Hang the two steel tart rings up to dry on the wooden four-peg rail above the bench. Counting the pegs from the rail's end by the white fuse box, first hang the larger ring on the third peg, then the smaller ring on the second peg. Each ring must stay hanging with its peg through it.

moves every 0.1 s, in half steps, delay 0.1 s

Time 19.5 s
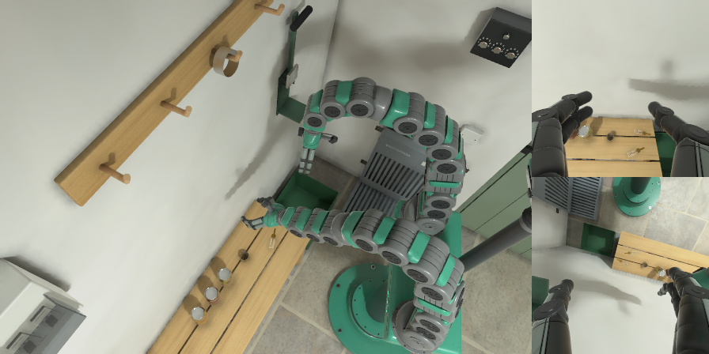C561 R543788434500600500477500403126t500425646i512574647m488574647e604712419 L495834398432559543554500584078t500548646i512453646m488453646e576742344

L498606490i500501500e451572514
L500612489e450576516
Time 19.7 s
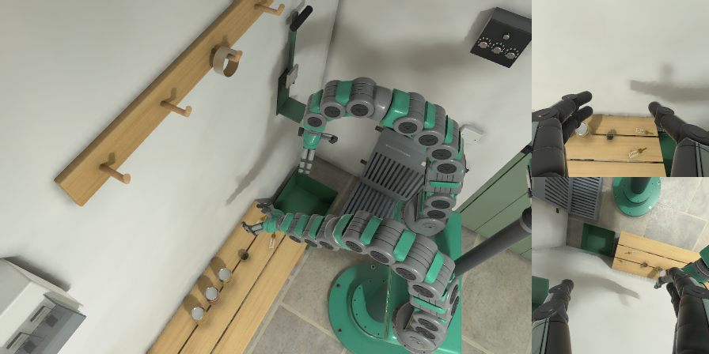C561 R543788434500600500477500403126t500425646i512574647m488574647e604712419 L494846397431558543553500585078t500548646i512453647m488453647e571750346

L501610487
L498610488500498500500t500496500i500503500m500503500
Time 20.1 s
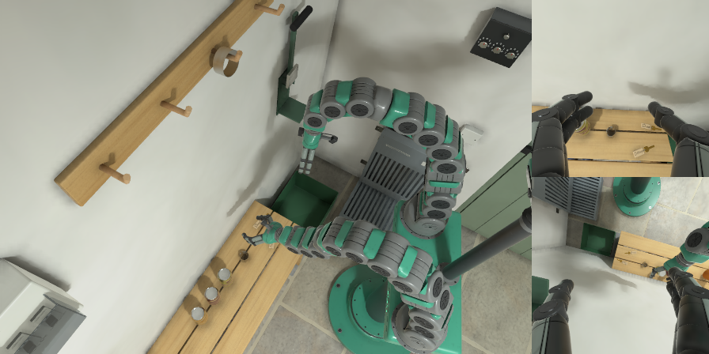C561 R543788434500600500477500403126t500425646i512574647m488574647e604712419 L494870394431559543552500585075t500547646i512454647m488454647e560767349

L498608488t500501500i500499500m500500499e458592517
L498610488
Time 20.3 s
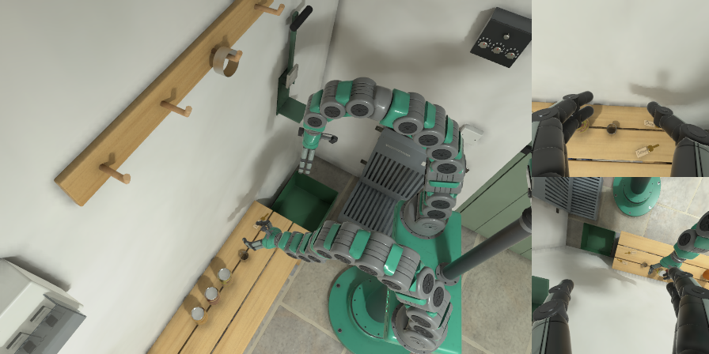C561 R543788434500600500477500403126t500425646i512574647m488574647e604712419 L494882393431559542552500585074t500546646i512455647m488455647e555777350

L498606490500498500500i500501500
L498608490t500500499i500501500
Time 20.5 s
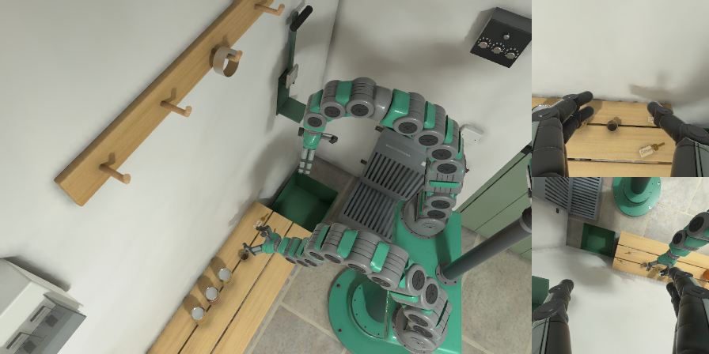C561 R543788434500600500477500403126t500425646i512574647m488574647e604712419 L494894392431559542552500585075t500547646i512454647m488455646e550788352

L498606490t500501500i500501500m500501500
L500610489t500499500e474606515
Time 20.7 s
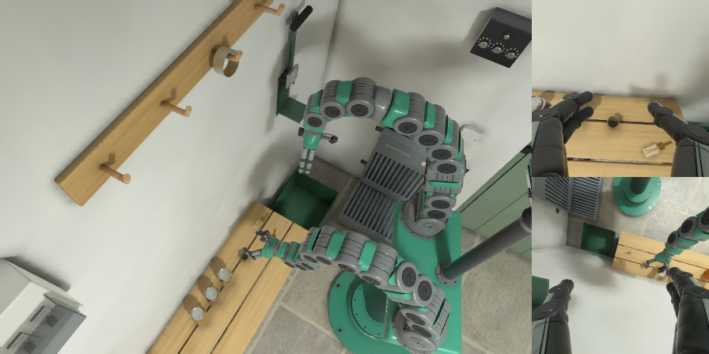C561 R543788434500600500477500403126t500425646i512574647m488574647e604712419 L493905391431559542552500586074t500547645i512455647m488455646e546798353

L502612490e480606517
L499608491500498500500
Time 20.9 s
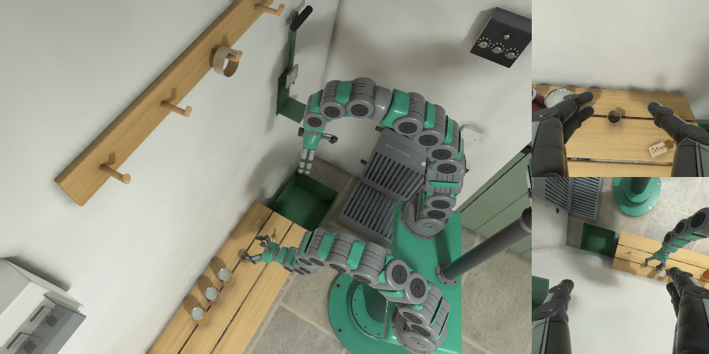C561 R543788434500600500477500403126t500425646i512574647m488574647e604712419 L494917390431559542552500585074t500547645i512455647m488455646e543810354

L498606488
L500598489t500499500i500501500
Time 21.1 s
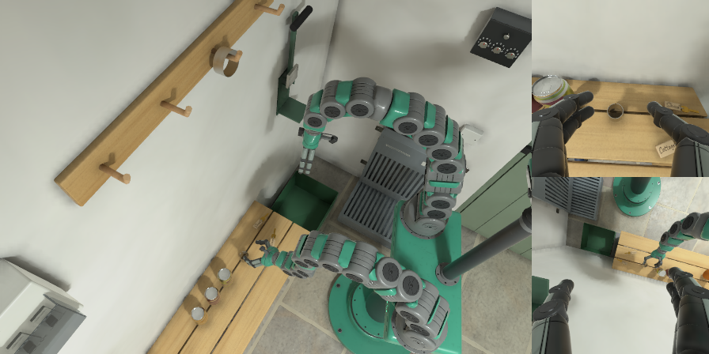C561 R543788434500600500477500403126t500425646i512574647m488574647e604712419 L493929389431559541551500586074t500546645i512455647m488455646e541821355

L499582493
L498556495
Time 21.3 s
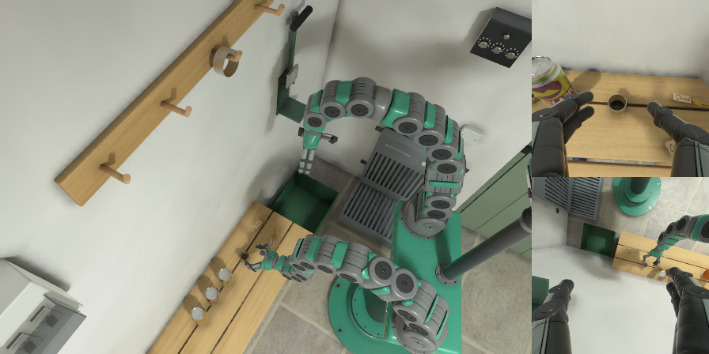C561 R543788434500600500477500403126t500425646i512574647m488574647e604712419 L494939388431560541551500586073t500546645i512455647m488455646e540832355

L499534497
L501518498
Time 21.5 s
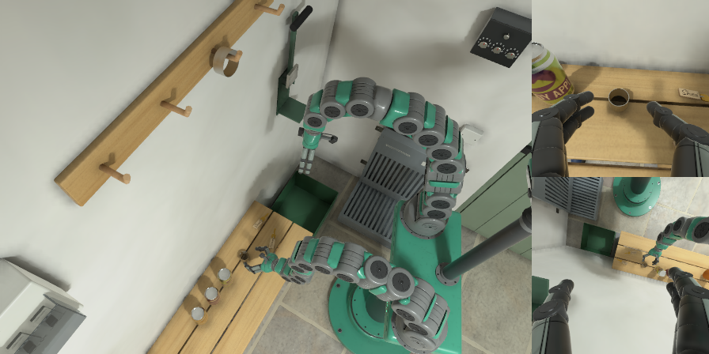C561 R543788434500600500477500403126t500425646i512574647m488574647e604712419 L493944387431559541551500586073t500545645i512456647m488455646e540839356

hold
hold
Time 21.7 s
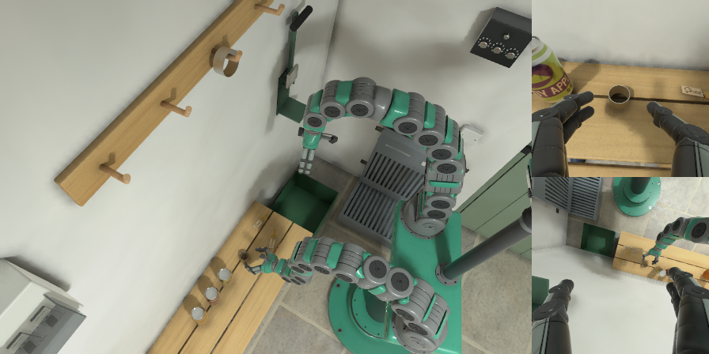C561 R543788434500600500477500403126t500425646i512574647m488574647e604712419 L493946387431559541551500586073t500545645i512456647m488455646e540841356

hold
L497502503
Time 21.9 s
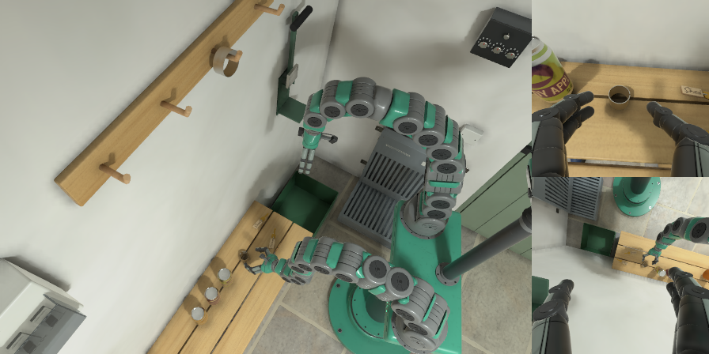C561 R543788434500600500477500403126t500425646i512574647m488574647e604712419 L493946387431559541551500586073t500545645i512456647m488455646e540841356

L494508504t500497500i500503500m500503500
L488514508
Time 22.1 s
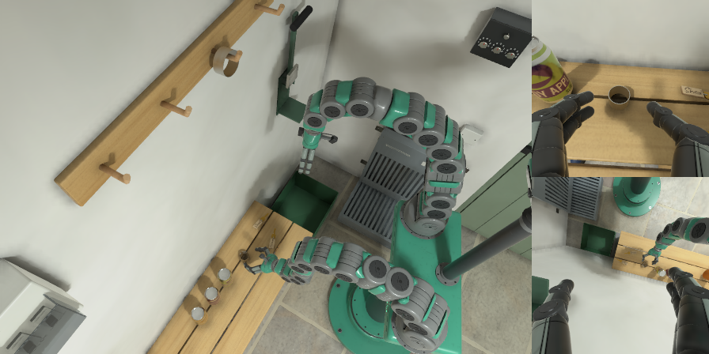C561 R543788434500600500477500403126t500425646i512574647m488574647e604712419 L493946387431559541551500586072t500545645i512456647m488455646e540841356

L482518512t500498500i500502500
L477524514
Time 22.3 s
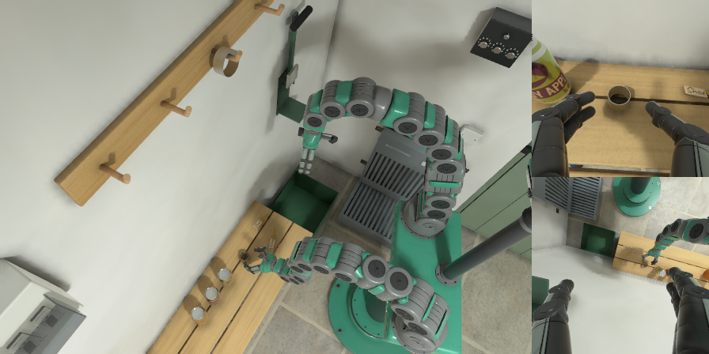C561 R543788434500600500477500403126t500425646i512574647m488574647e604712419 L491948388431559541551500586068t500543645i512458647m488458646e539843357

L477528514t500495500i500504500m500504500
L482532512t500498500i500502500m500502500
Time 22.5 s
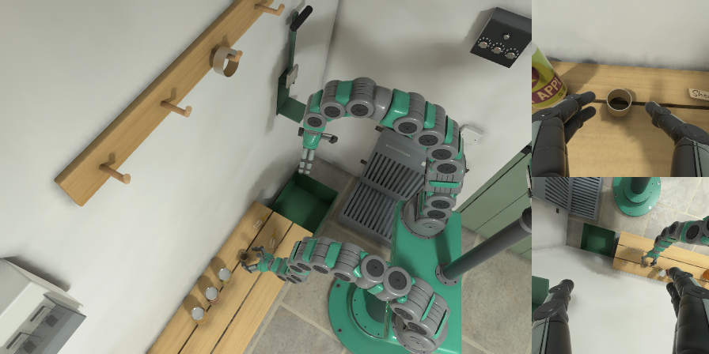C561 R543788434500600500477500403126t500425646i512574647m488574647e604712419 L488951390431559541551500586068t500543645i512458647m488458646e539845358

L482530512499500502500t500495500i500505500m500505500
L483522510t500495500i500505500m500505500
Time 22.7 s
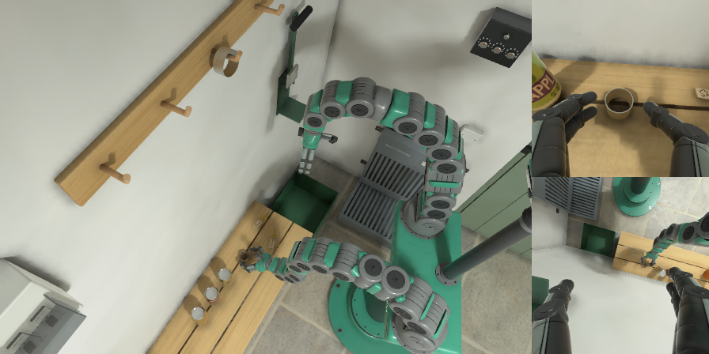C561 R543788434500600500477500403126t500425646i512574647m488574647e604712419 L486954391431559541551500586063t500540646i512460647m488460646e538849359

L489518506i500505500
L492514503t500499500i500501500m500501500
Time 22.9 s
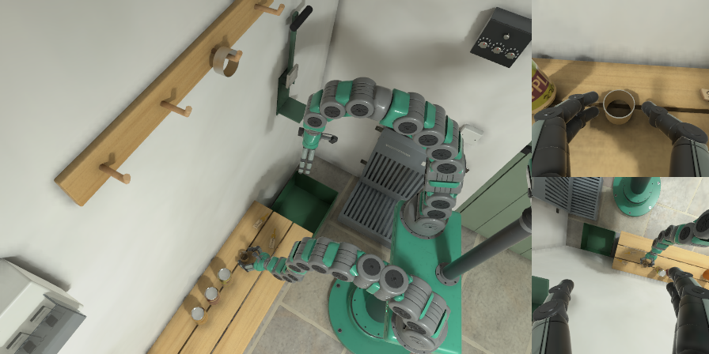C561 R543788434500600500477500403126t500425646i512574647m488574647e604712419 L484957392430559541551500586057t500538646i512463647m488463646e538852360

L495510502t500496500i500504500m500504500
Lt500498500i500502500m500502500
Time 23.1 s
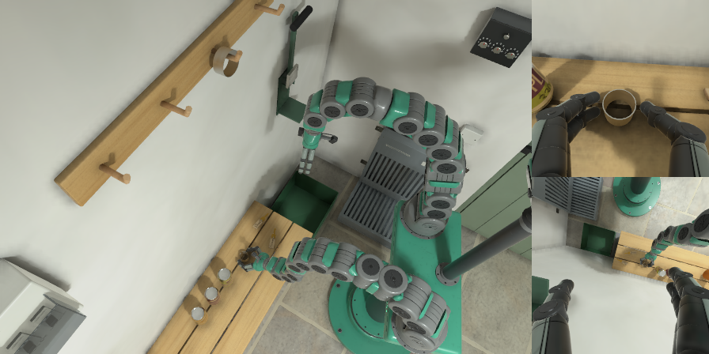C561 R543788434500600500477500403126t500425646i512574647m488574647e604712419 L484958393430559541551500586055t500536646i512464647m488464646e538854360

Lt500497500
Lt500500499m500502500
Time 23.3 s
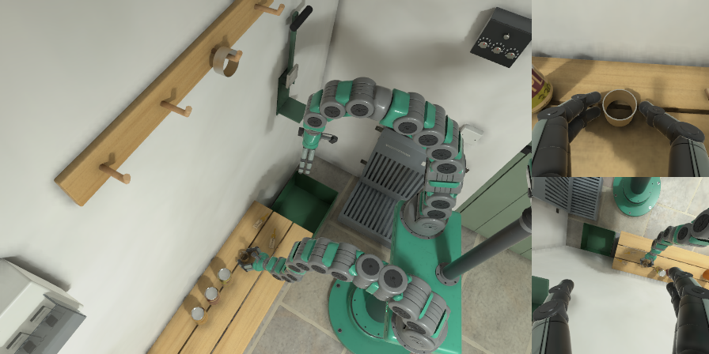C561 R543788434500600500477500403126t500425646i512574647m488574647e604712419 L484958392430559541551501586052t500534646i512466647m488465646e538854360

Lt500495500i500506500m500505500
Li500511500m500511500
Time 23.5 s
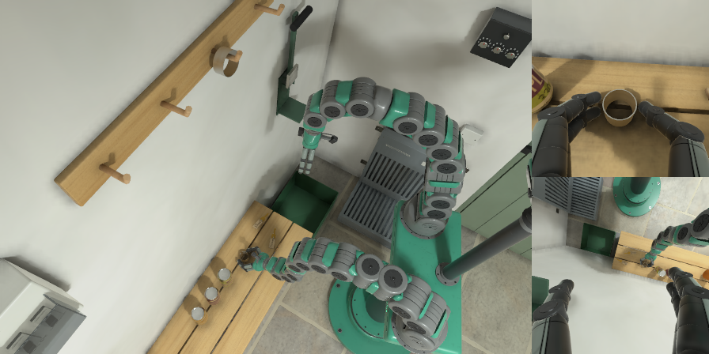C561 R543788434500600500477500403126t500425646i512574647m488574647e604712419 L484958392430559541551501586051t500534645i512466647m488465646e538854360

Li500506500m500512500
Lt500495500i500505500m500506500
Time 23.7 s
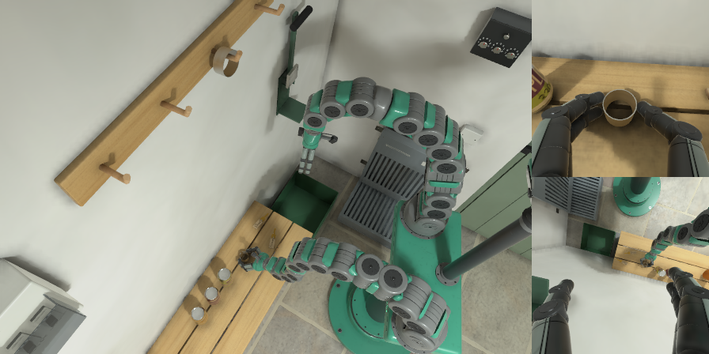C561 R543788434500600500477500403126t500425646i512574647m488574647e604712419 L484958392430559541551501586042t500530645i512472647m488469646e538854360

Lt500495500i500503500m500505500
Lt500497499i500503499m500502499
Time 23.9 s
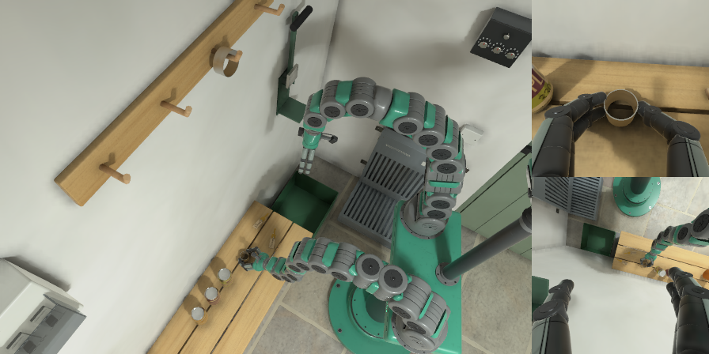C561 R543788434500600500477500403126t500425646i512574647m488574647e604712419 L484958392430559541551501586039t500529646i512474647m488472647e538854360

Lt500494499i500505499m500505499
Lt500491497i500508498m500508498
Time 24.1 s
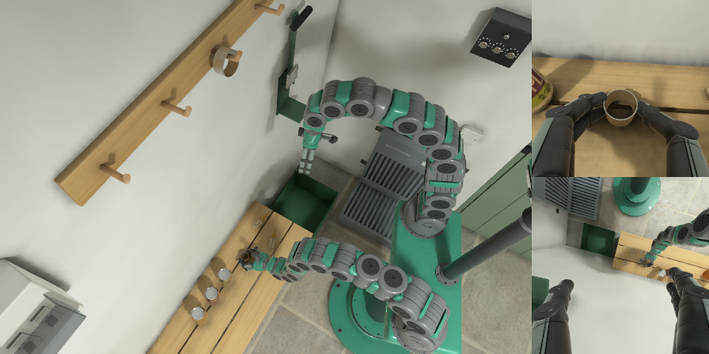C561 R543788434500600500477500403126t500425646i512574647m488574647e604712419 L484958393430559541551501586038t500529646i512474647m488472647e538854360

hold
Lt500490497i500508498m500509498
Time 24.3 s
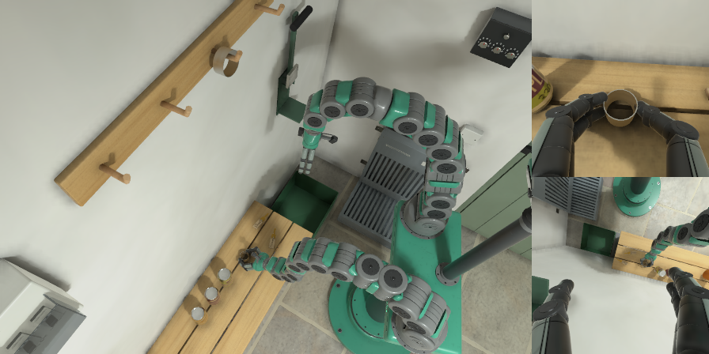C561 R543788434500600500477500403126t500425646i512574647m488574647e604712419 L484958393430559541551501586037t500528645i512475647m488472646e538854360

hold
hold
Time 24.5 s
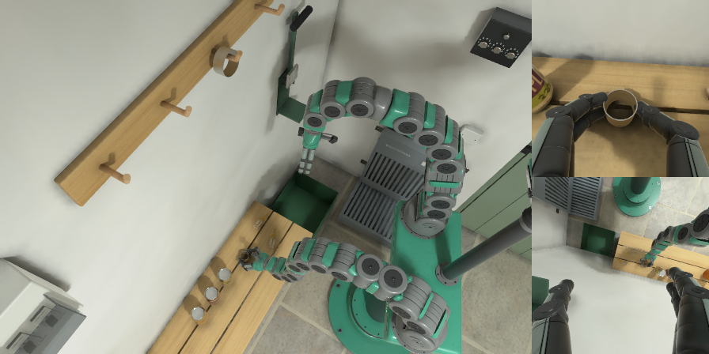C561 R543788434500600500477500403126t500425646i512574647m488574647e604712419 L484958393430559541551501586037t500528645i512475647m488472646e538854360

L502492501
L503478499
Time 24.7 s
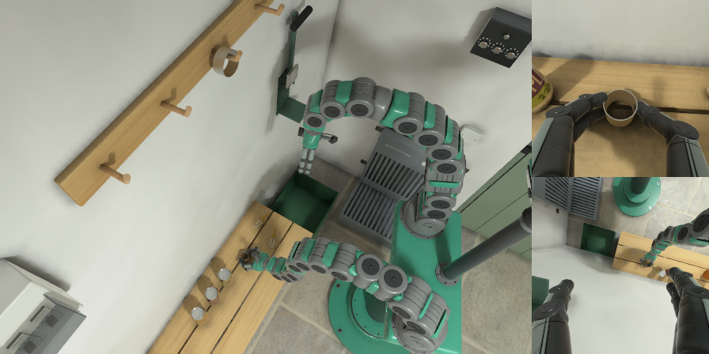C561 R543788434500600500477500403126t500425646i512574647m488574647e604712419 L484958393430559541551501586037t500528645i512475647m488473646e538854360

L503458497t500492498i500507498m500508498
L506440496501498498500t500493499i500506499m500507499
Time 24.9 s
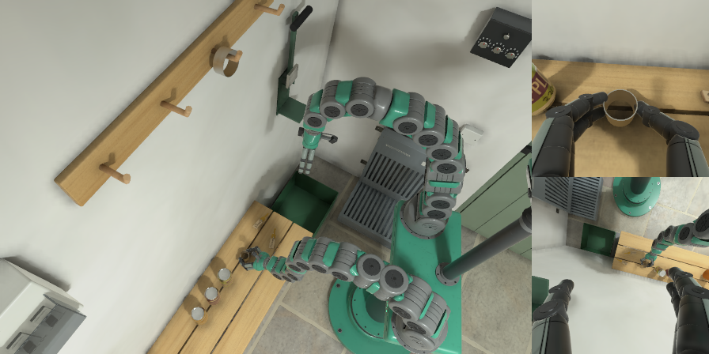C561 R543788434500600500477500403126t500425646i512574647m488574647e604712419 L484955392430559541551500586036t500527645i512475647m488474646e538852360

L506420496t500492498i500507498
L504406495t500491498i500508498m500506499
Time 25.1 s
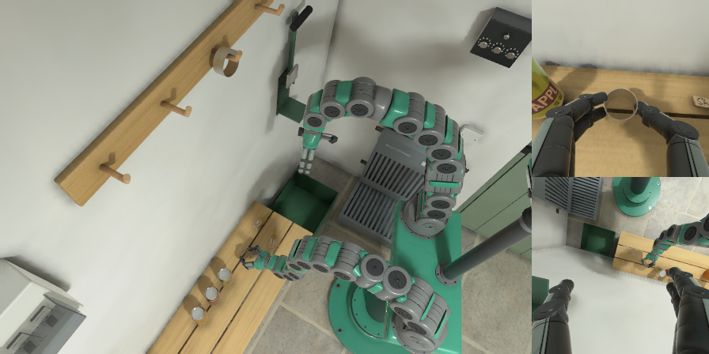C561 R543788434500600500477500403126t500425646i512574647m488574647e604712419 L485948392430559541550500586036t500528645i512475647m488474646e538846359

L500398494
L499392491
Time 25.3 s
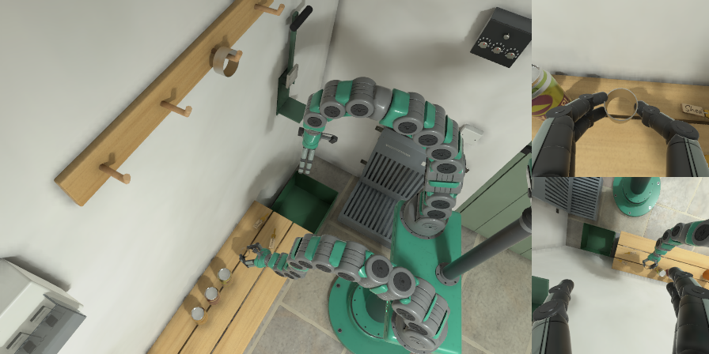C561 R543788434500600500477500403126t500425646i512574647m488574647e604712419 L486937391430559541550500587036t500528645i512475647m488474646e538836358

L494388493
L497390492500500500500
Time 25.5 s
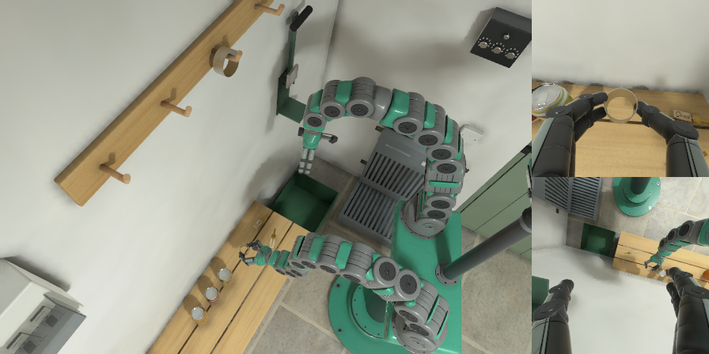C561 R543788434500600500477500403126t500425646i512574647m488574647e604712419 L485925390430559541550500587036t500527645i512475647m488474646e538824355

L494388493e517392479
L495386491500498500500
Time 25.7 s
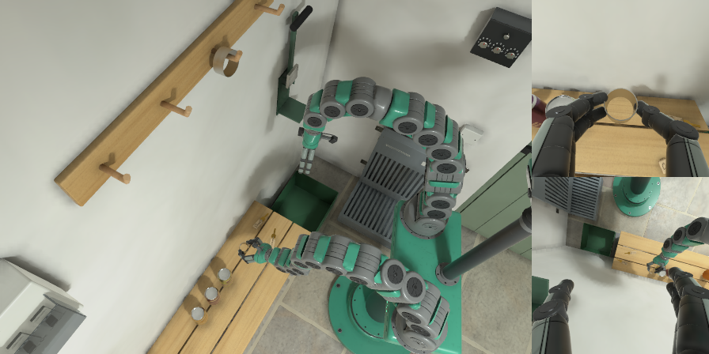C561 R543788434500600500477500403126t500425646i512574647m488574647e604712419 L485913389430558540550500587036t500527645i512475647m488474646e540813352

L498388490
L496386494
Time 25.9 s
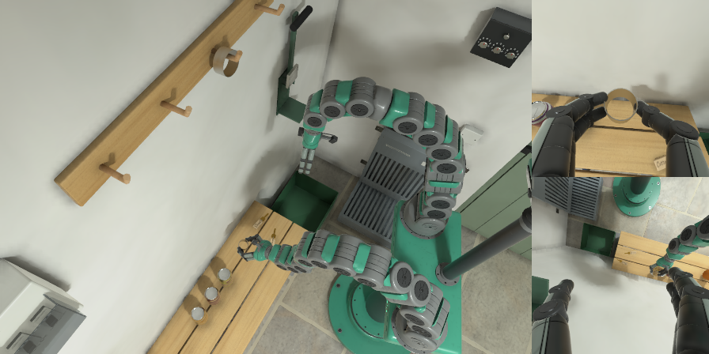C561 R543788434500600500477500403126t500425646i512574647m488574647e604712419 L485901388429558540549500587036t500527645i512475647m488474646e542801350

L494386493
L495388491e536400476
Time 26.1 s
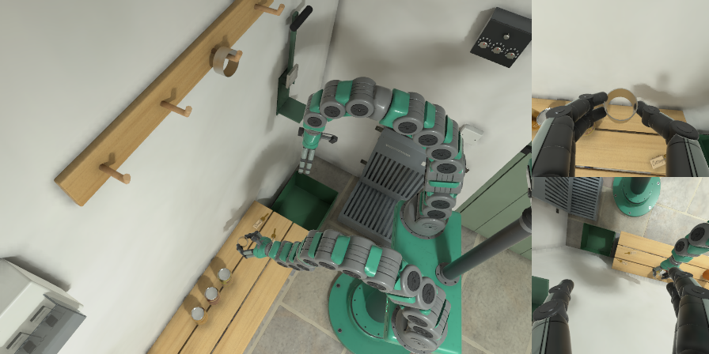C561 R543788434500600500477500403126t500425646i512574647m488574647e604712419 L484889387429558540549500587036t500527645i512475647m488474646e545790347

L495386491
L497388492501498498500
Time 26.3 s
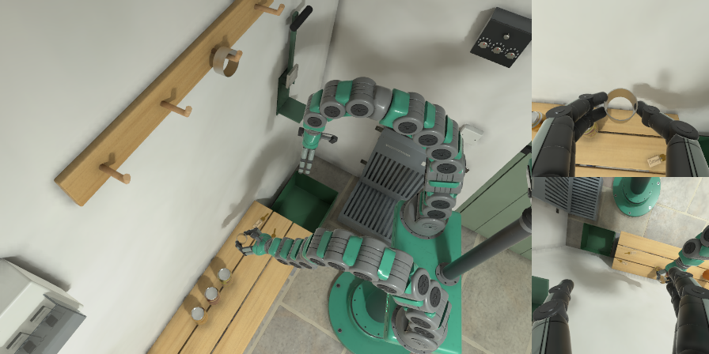C561 R543788434500600500477500403126t500425646i512574647m488574647e604712419 L484877386429558540549500587036t500527645i512475647m488474646e549779345

L497386492
L499386493
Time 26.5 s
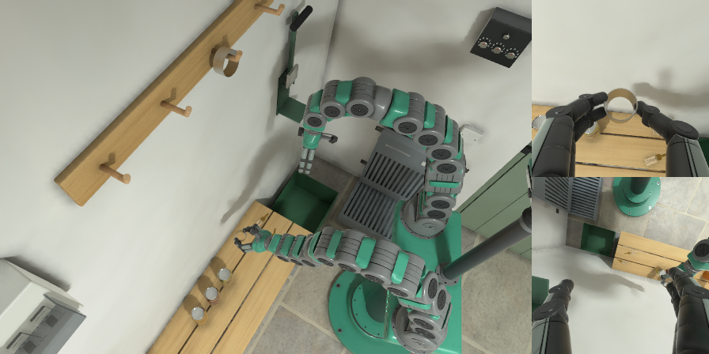C561 R543788434500600500477500403126t500425646i512574647m488574647e604712419 L484865386429558539548500588036t500527645i512475647m488474646e553769342

L497388492500500500500
L497386492
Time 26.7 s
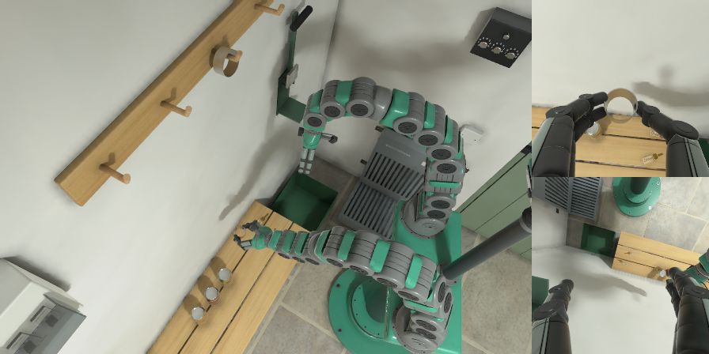C561 R543788434500600500477500403126t500425646i512574647m488574647e604712419 L483853385429558539548500588036t500527645i512475647m488474646e558760339

L497388492
L494384493500498500500
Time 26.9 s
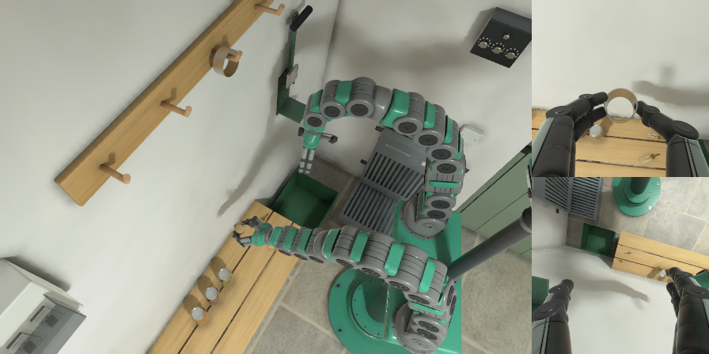C561 R543788434500600500477500403126t500425646i512574647m488574647e604712419 L483841384429558539548500588036t500527645i512475647m488474646e563752336

L495386491
L498388490t500492498i500507498m500505499
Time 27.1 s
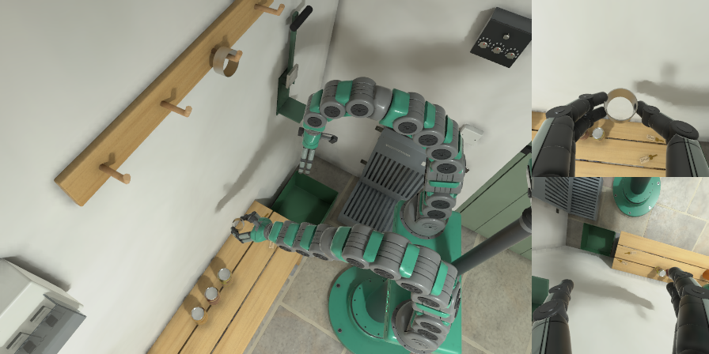C561 R543788434500600500477500403126t500425646i512574647m488574647e604712419 L483828383428558539547500588036t500527645i512475647m488474646e568744334

L497388492t500491498i500508498m500506499
L496388494t500492498i500507498m500505499
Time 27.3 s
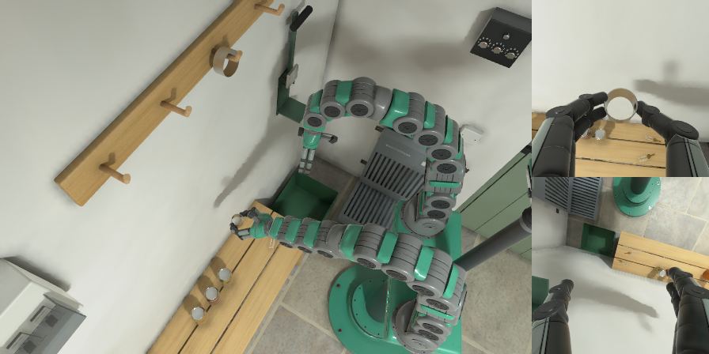C561 R543788434500600500477500403126t500425646i512574647m488574647e604712419 L482816382428558539547500588036t500527645i512475646m488474646e573737331

L497388492499498502500t500494498i500506498m500504499
L498388490501498503500
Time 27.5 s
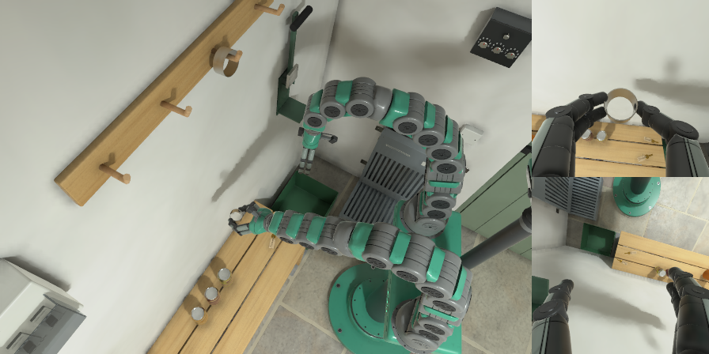C561 R543788434500600500477500403126t500425646i512574647m488574647e604712419 L482804381428558539547500588036t500527645i512475646m488474646e578731330

L497388492504498506500i500506499
L497392492507500509500
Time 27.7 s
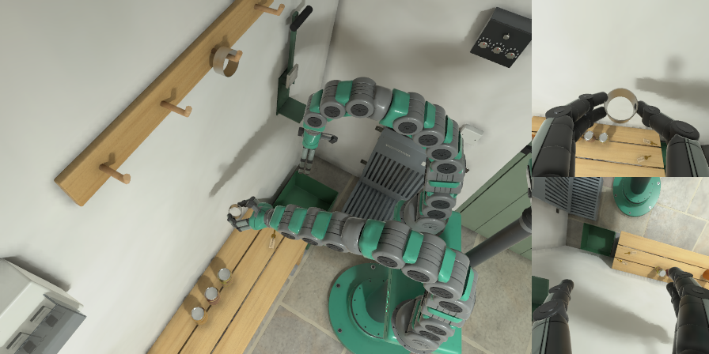C561 R543788434500600500477500403126t500425646i512574647m488574647e604712419 L482792380427556538546500589036t500528645i512475646m488474646e583725329

L498392490511500515500
L498388490514498519500
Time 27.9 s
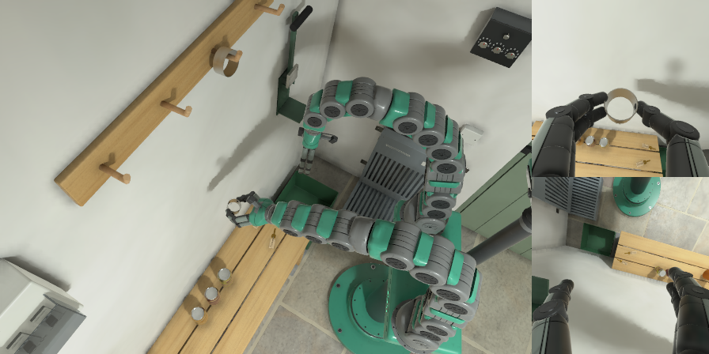C561 R543788434500600500477500403126t500425646i512574647m488574647e604712419 L481780379425553540546499589036t500528645i512475647m488474646e586721327

L497388492515498521500
L497394492514500523500
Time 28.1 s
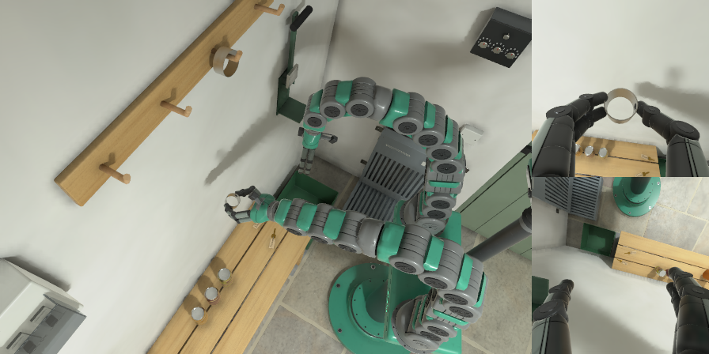C561 R543788434500600500477500403126t500425646i512574647m488574647e604712419 L481767378421544542546498589036t500528645i512475647m488474646e590718323

L498396490516500524500
L498392490516498524500
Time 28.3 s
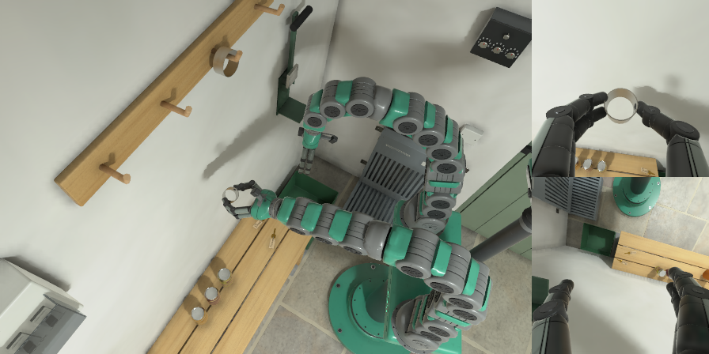C561 R543788434500600500477500403126t500425646i512574647m488574647e604712419 L481756377417535544546497589036t500528645i512475647m488474646e593716320

L499390491516498524500t500492498i500507498m500505499
L499392493516498524500t500491498
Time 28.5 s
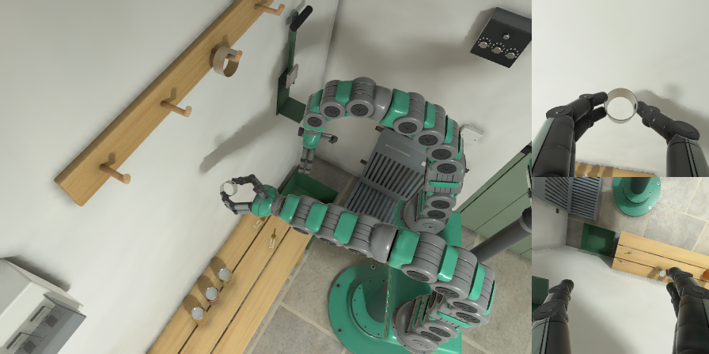C561 R543788434500600500477500403126t500425646i512574647m488574647e604712419 L480743376414525545545496589036t500528645i512475647m488474646e595714318

L497394492516498524500t500490498i500508498m500506499
L496392490516498524500
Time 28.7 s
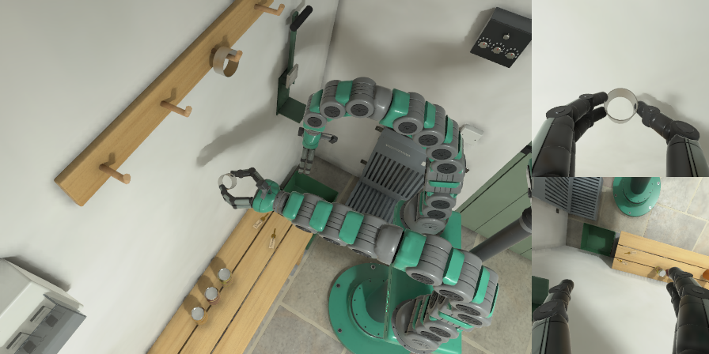C561 R543788434500600500477500403126t500425646i512574647m488574647e604712419 L480731376412516545545495589036t500528645i512475647m488474646e597712316

L498392490516500524500
L497392492516500524500
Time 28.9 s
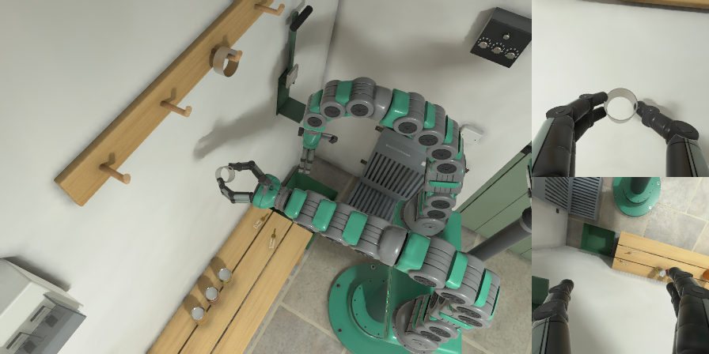C561 R543788434500600500477500403126t500425646i512574647m488574647e604712419 L480719374411505546545494589035t500527645i512475647m488474646e598711314

L496392494516498524500
L495394491516498524500e493494501
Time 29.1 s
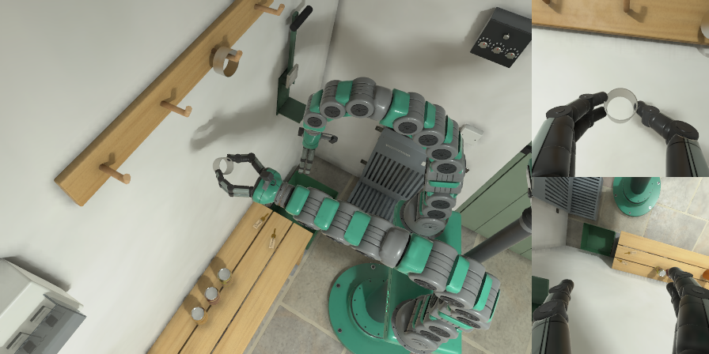C561 R543788434500600500477500403126t500425646i512574647m488574647e604712419 L480707373411495546546493589035t500527645i512475647m488474646e597710312

L497392492516498524500e488496502
L496392494518498525500e484496502
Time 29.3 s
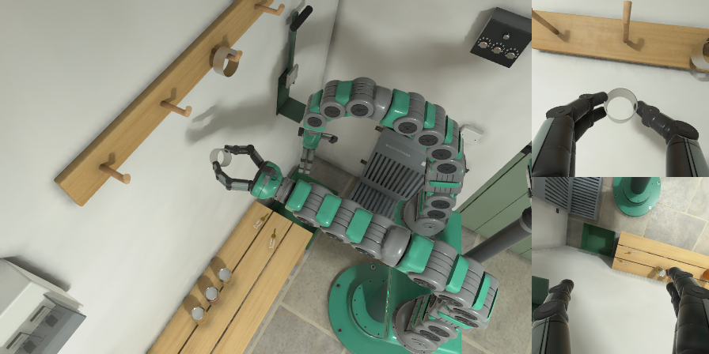C561 R543788434500600500477500403126t500425646i512574647m488574647e604712419 L479695372412486544546492589035t500527645i512475647m488474646e597709312

L496394494518498525500e480498507
L497392492515498526500e475500507
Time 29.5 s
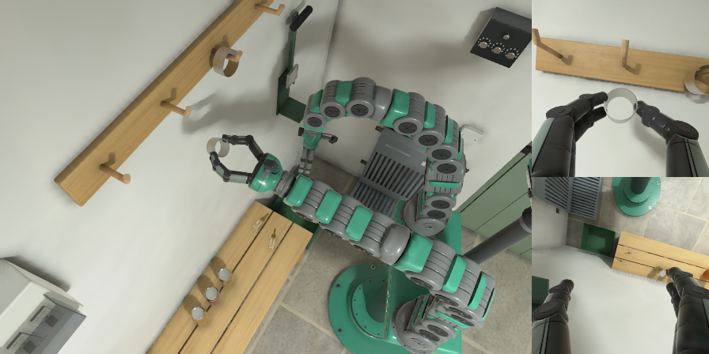C561 R543788434500600500477500403126t500425646i512574647m488574647e604712419 L479684372413476543546490588035t500527645i512475647m488474646e595709312

L499400493514498523500e475500509
L496420494513500521500e474502511
